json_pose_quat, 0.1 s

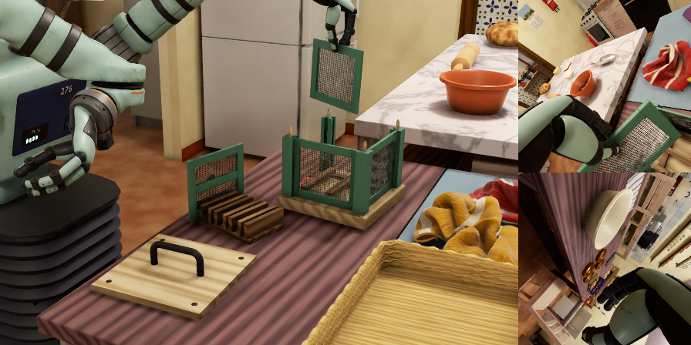R 474 -375 240, -49 -80 -34, 87 -48 -12, 33, tips 12 16 104, 18 62 105, 3 62 105. L 634 268 312, -1 -1 -100, -47 -88 2, 1, tips 13 -32 104, 17 -46 105, 3 -47 105. Base. Camera 1099 -942 564, -43 82 -37, 89 47 0
{"right": {"position": [0.474, -0.375, 0.240], "rotation": [0.247, 0.686, 0.445, -0.520], "gripper": 0.033, "thumb": [0.012, 0.016, 0.104], "index": [0.018, 0.062, 0.105], "middle": [0.003, 0.062, 0.105]}, "left": {"position": [0.634, 0.268, 0.312], "rotation": [0.007, 0.970, -0.243, -0.003], "gripper": 0.001, "thumb": [0.013, -0.032, 0.104], "index": [0.017, -0.046, 0.105], "middle": [0.003, -0.047, 0.105]}, "base": [0.000, 0.000, 0.000]}

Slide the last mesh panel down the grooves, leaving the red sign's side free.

{"right": {"position": [0.474, -0.376, 0.240], "rotation": [0.247, 0.686, 0.445, -0.521], "thumb": [0.013, 0.017, 0.105], "index": [0.018, 0.061, 0.105], "middle": [0.003, 0.062, 0.106]}, "left": {"position": [0.648, 0.291, 0.310], "rotation": [0.005, 0.986, -0.166, 0.001], "gripper": 0.000, "thumb": [0.014, -0.043, 0.101], "index": [0.017, -0.038, 0.102], "middle": [0.004, -0.043, 0.103]}}
